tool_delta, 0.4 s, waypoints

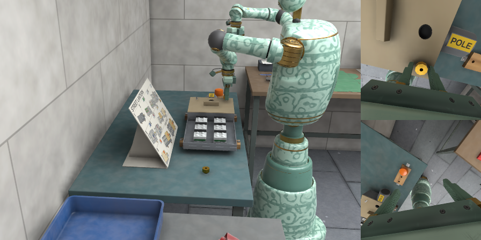R 335 483 2319, -1 100 0, 77 1 64, 110. L 251 675 1936, 0 100 0, 4 0 100, 38. Base. Camera 792, 0 39 92, 100 0 0

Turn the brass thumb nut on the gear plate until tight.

R500500500 L500501500500500500462 B500500500
